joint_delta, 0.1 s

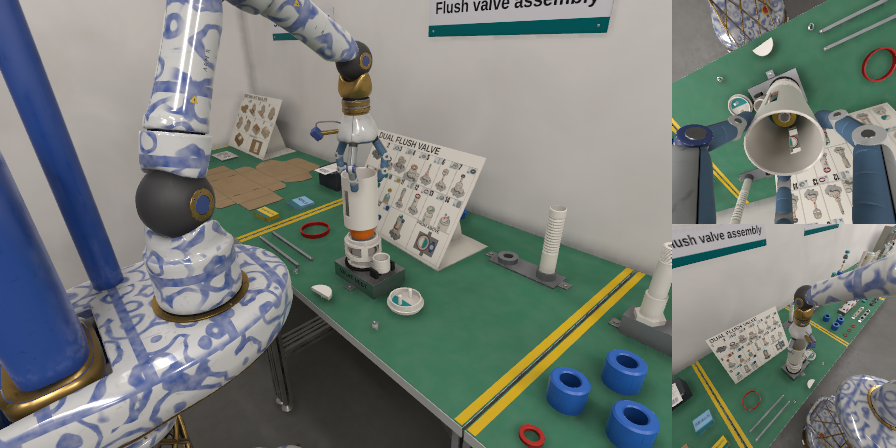R joints -27 19 -21 108 8 55 -34, 476 71 263, -1 0 -100, 81 59 -1, 75, tips 0 -45 146, 40 23 147, -39 23 146. Torso joints 586. Base. Camera -74 -606 593, 51 73 -45, 79 -60 -8

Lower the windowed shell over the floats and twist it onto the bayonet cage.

R504514505513507473494485t500527492i463482486m536481485 B500500500
